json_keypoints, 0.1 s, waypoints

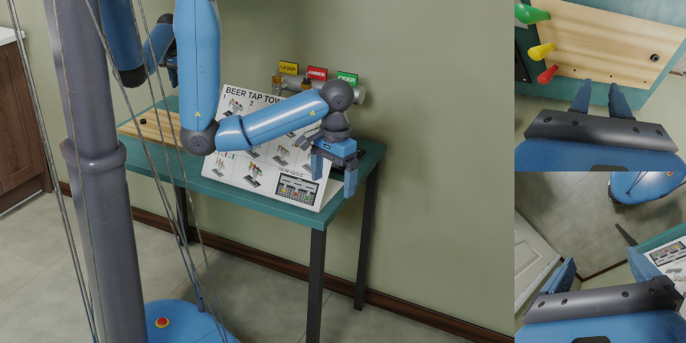R 289 -401 241, 1 -1 -100, 0 100 -1, 94. L 426 460 195, 15 5 -99, -34 94 -1, 33. Base. Camera -616 -1202 969, 55 66 -50, 76 -64 -1
{"right": {"points": [287.6, -399.4, 360.7, 289.4, -457.8, 241.4, 289.4, -343.8, 240.1]}, "left": {"points": [407.1, 454.3, 313.3, 416.5, 485.2, 194.7, 434.9, 435.1, 195.0]}, "base": [0.0, 0.0, 0.000]}

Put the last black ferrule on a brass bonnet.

{"right": {"points": [287.4, -399.9, 360.7, 289.5, -457.7, 241.1, 289.6, -343.7, 240.4]}, "left": {"points": [380.3, 520.7, 267.9, 381.7, 549.5, 148.4, 400.1, 499.3, 148.5]}, "base": [0.0, -0.4, 0.000]}
